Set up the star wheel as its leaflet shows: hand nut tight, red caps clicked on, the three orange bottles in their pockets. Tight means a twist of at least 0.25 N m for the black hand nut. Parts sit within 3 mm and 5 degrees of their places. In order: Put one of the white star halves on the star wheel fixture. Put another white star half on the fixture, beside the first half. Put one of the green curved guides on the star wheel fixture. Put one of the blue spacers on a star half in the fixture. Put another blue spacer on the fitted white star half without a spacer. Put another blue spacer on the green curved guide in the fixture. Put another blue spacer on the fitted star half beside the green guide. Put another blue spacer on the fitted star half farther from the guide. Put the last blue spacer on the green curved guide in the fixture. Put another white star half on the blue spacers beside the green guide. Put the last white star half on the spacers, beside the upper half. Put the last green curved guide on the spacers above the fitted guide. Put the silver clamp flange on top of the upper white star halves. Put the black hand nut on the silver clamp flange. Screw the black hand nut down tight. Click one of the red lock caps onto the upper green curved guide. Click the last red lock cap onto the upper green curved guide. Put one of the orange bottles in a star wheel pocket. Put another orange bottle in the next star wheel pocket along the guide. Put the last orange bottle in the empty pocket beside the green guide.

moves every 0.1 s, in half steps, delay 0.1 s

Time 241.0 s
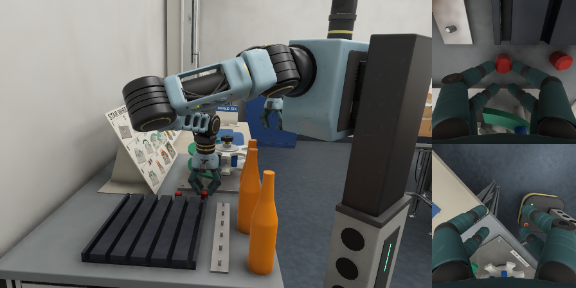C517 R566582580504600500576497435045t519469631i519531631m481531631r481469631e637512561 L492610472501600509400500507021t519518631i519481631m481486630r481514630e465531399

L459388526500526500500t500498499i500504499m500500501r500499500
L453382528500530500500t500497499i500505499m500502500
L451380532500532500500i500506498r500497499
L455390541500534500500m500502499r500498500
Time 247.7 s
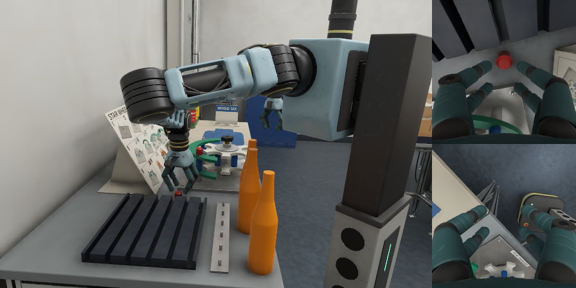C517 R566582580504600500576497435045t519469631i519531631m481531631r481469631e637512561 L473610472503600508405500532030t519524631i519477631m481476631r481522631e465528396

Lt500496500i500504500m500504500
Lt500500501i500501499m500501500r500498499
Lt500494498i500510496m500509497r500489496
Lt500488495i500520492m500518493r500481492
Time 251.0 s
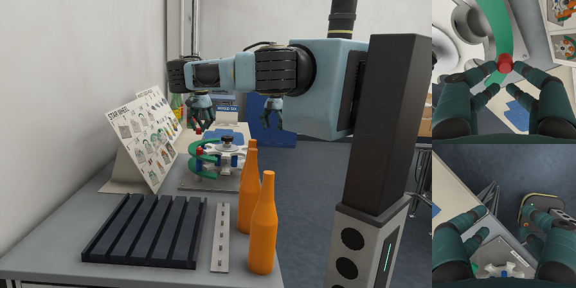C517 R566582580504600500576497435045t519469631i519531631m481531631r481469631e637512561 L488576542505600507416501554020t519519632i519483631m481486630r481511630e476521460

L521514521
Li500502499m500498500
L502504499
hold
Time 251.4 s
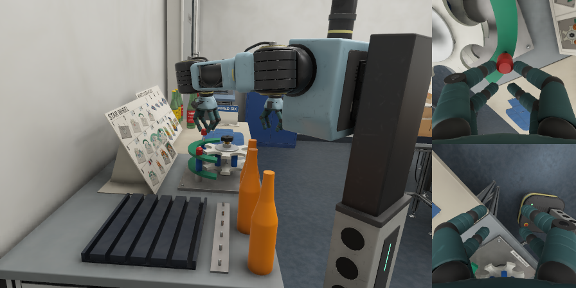C517 R566582580504600500576497435045t519469631i519531631m481531631r481469631e637512561 L491578546505600507416500555021t519519631i519482631m481484631r481513630e482522465

Li500505499m500501500r500499500
Lt500496499i500507498m500503499r500497499
Li500508498m500504499r500496499
Li500507498r500497499
L500498496i500506499m500501500r500499500
L499498494t500497499i500504498m500499500r500501500
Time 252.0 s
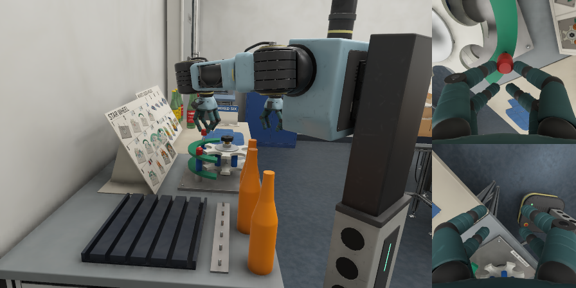C517 R566582580504600500576497435045t519469631i519531631m481531631r481469631e637512561 L491579546505600508416500555020t519519631i519483631m481486630r481510630e482522465

Lt500498500i500504499m500498501r500502501
Li500503499r500503501
Lm500498501
hold
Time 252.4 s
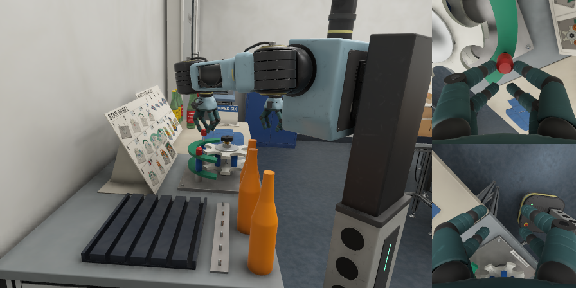C517 R566582580504600500576497435045t519469631i519531631m481531631r481469631e637512561 L491579546505600508416500555020t519520631i519483631m481485630r481512630e481522465

Li500502499m500498500r500502500
hold
L500502496t500498499
L500506496t500497499i500505499m500501500r500498500
L498514496t500492497i500513495m500510496r500490496
L498522496t500485494i500523490m500520491r500480491
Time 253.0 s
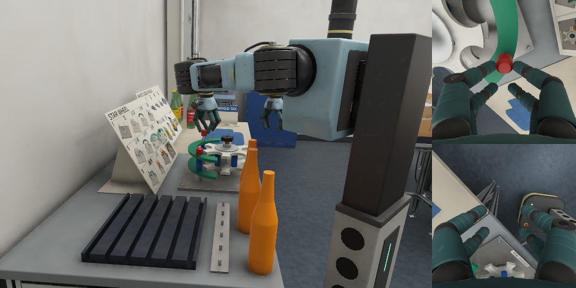C517 R566582580504600500576497435045t519469631i519531631m481531631r481469631e637512561 L491579546505600508416500555020t519519631i519482631m481483631r481513630e481522465

L500528496t500480491i500531484m500527486r500474485
L501530497t500481492i500529485m500519490r500481489
L501530497t500482493m500516492r500485492
L501526497t500483493i500527486m500515492r500486492
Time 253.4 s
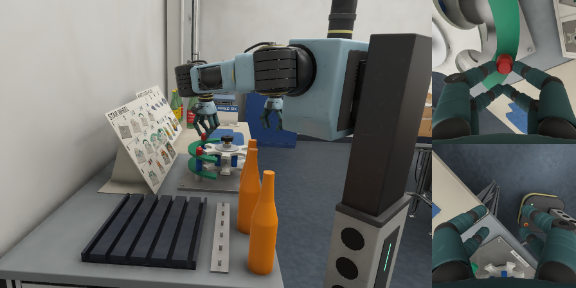C517 R566582580504600500576497435045t519469631i519531631m481531631r481469631e637512561 L491584546505600508416500555017t519517630i519484631m481493627r481504627e482524465

L500518496t500483494i500527487m500514493
Lt500484494i500526488r500487493
L498502496
L498492496
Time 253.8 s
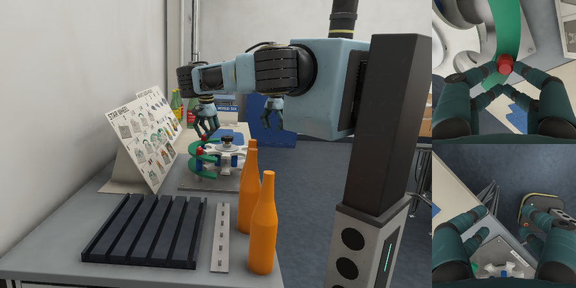C517 R566582580504600500576498435045t519469631i519531631m481531631r481469631e637512561 L491585546504600508416499555017t518518630i519485630m481493627r481504627e482525465

L498490496
hold
hold
Li500525488m500512494r500488493
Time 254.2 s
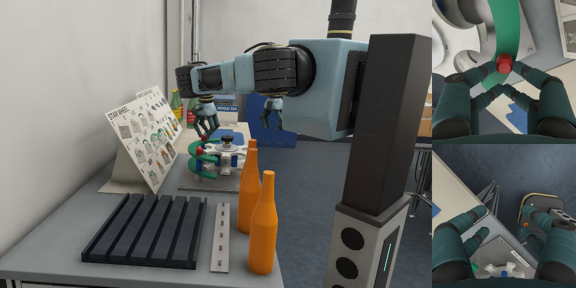C517 R566582580504600500576497435045t519469631i519531631m481531631r481469631e637512561 L491584546505600508416500555017t518518630i519484631m481493627r481504627e482525465

Lt500485494
Lt500485495i500524489m500511495r500489494
Lt500493497i500513495m500506497r500494497
L500496496t500499500i500501500m500501500r500499500
Lt500502500i500498500m500498500r500502500
L500496496t500504500i500496500m500496500r500504500
L500488496t500509500i500492499m500488501r500514501
L500478496t500509500i500492499m500487502r500516502
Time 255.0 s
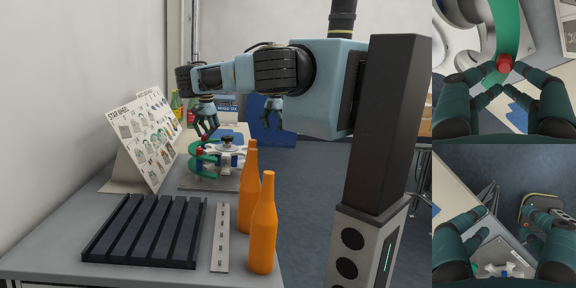C517 R566582580504600500576497435045t519469631i519531631m481531631r481469631e637512561 L491584546505600508416500555023t518520631i519481631m481491628r481506627e482525465

L498468496t500504500i500494500m500487503r500515503
L500462496m500491502r500510502
L500466496t500498500r500506501
Lm500497501r500504501
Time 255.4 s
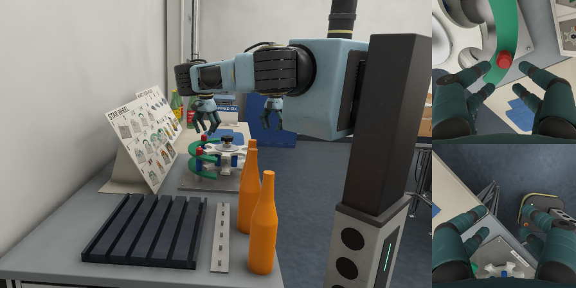C517 R566582580504600500576497435045t519469631i519531631m481531631r481469631e637512561 L491580546505600508416500555037t518527631i519474631m481478630r481522630e481523465

hold
hold
Lm500499500
hold
L501498497
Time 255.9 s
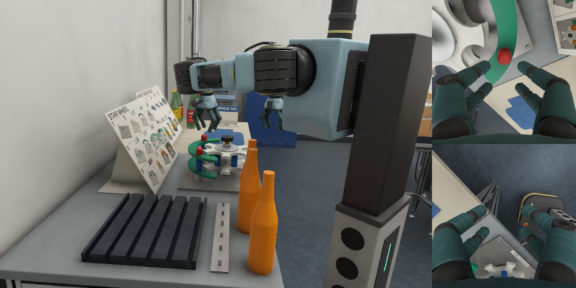C517 R566582580504600500576497435045t519469631i519531631m481531631r481469631e637512561 L491577546505600508416500555036t518526631i519474631m481474631r481526631e481522465

R501492497 L501492497e502488499
R501482497e498486501 L501482497e503480501
R501468497e496472502 L500470496e501466502
R500456496e496460502 L500456496e501456502
R500442496e498454501 L498444496e503450503
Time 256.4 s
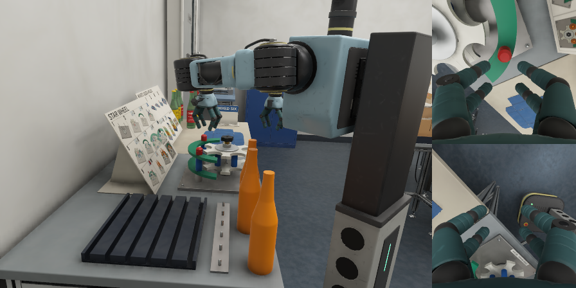C517 R566580580504600500576497435045t519469631i519531631m481531631r481469631e637510561 L491575546505600508416500555036t518526631i519474631m481474631r481526631e481519465

R498436496e498448501 L498436496e503444503
R499436498e496444502 L501436497e503442503
R501440497e496444502 L501440497e503444503
R501446497e496448502 L501446497e503448503
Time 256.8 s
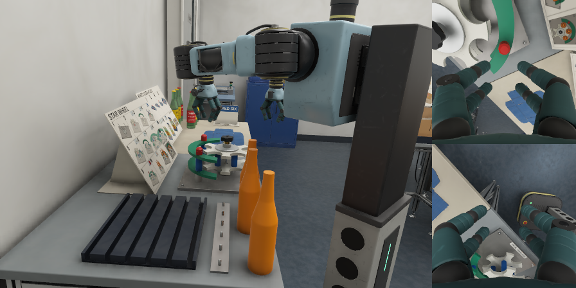C517 R566570580504600500576498435045t519469631i519531631m481531631r481469631e637502561 L491565546505600508416500555036t518526631i519474631m481474631r481526631e481510465

R501448497e496450502 L500448496e503452501
R501448497e496448502 L500448496e503448501
R500444496e496444502 L500444496e503446501
R500442496e496442502 L498442496e503444501
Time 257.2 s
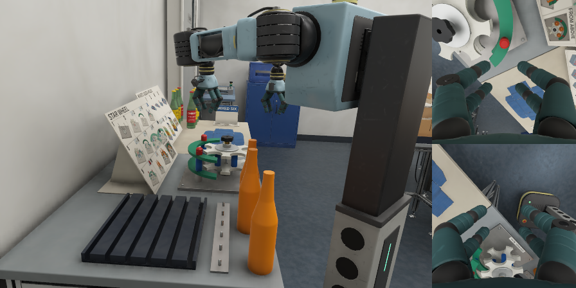C517 R566562580504600500576497435045t519469631i519531631m481531631r481469631e637493561 L491557546505600508416500555036t518526631i519474631m481474631r481526631e481502465

R498442496e496444502 L500442496e503444503
R499442498e496444502 L500442496e503444503
R499440498e496442502 L500440496e503442503
R501438497e496440502 L501440497e503442503
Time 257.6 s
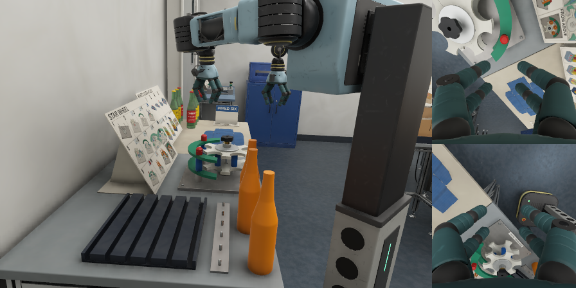C517 R566553580504600500576497435045t519469631i519531631m481531631r481469631e637484561 L491547546505600508416500555036t518526631i519474631m481474631r481526631e481492465

R500442496e496444502 L501444497e503444503
R500446496e496448502 L500446496e503448503
R500446496e496446502 L500444496e503446501
R501444497e496444502 L498444496e503444501
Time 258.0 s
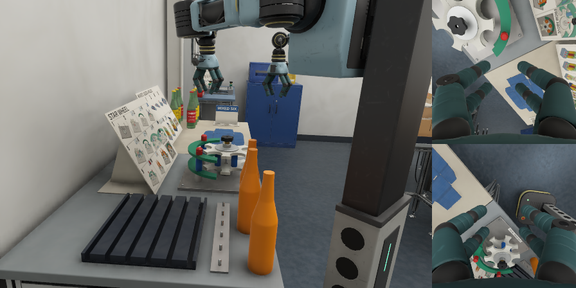C517 R566543580504600500576498435045t519469631i519531631m481531631r481469631e637475561 L491538546505600508416500555036t518526631i519474631m481474631r481526631e481483465

R501448497e495446503 L498450496e503448503
R500458496e495452503 L500460496e503454503
R498474496e495468503 L500474496e504470505
hold
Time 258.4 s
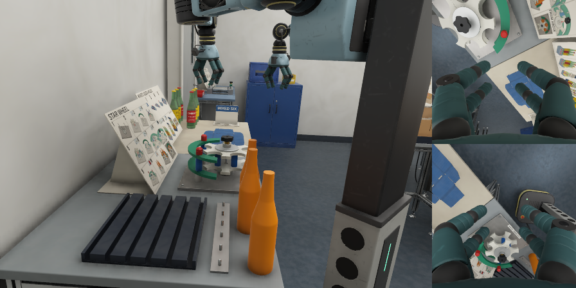C517 R566535580504600500576497435045t519469631i519531631m481531631r481469631e637466561 L491530546505600508416500555036t518526631i519474631m481474631r481526631e481475465

hold
hold
R501496497
hold
hold
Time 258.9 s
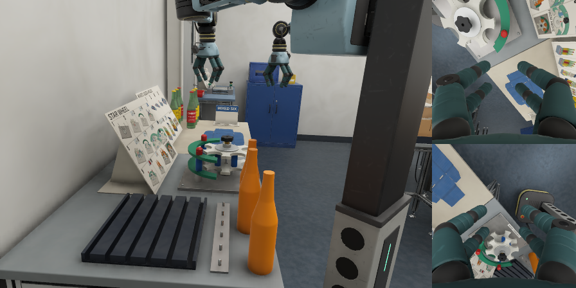C517 R566534580504600500576497435045t519469631i519531631m481531631r481469631e637464561 L491529546505600508416500555036t518526631i519474631m481474631r481526631e481473465

B500498503
B500493511
B500485523
B499477536
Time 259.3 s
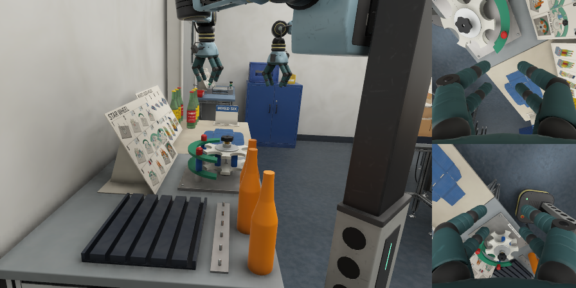C517 R564533581504600501577497437045t519469631i519531631m481531631r481469631e637464562 L490529545505600508415500553036t518526631i519474631m481474631r481526631e482473464

B499469548
B500463558
B501458566
B501454572
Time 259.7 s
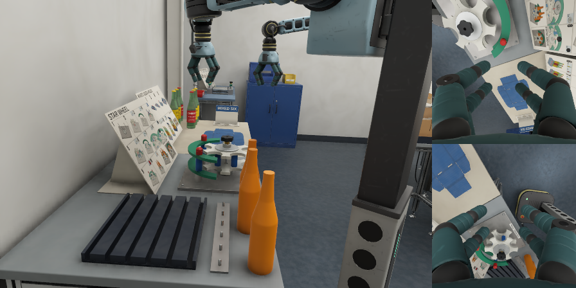C517 R554534585504600501586498449045t519469631i519531631m481531631r481469631e629464576 L486528539504600509408500540036t518526631i519474631m481474631r481526631e489473458

B501451576
B501450578
B501450578
B501451576
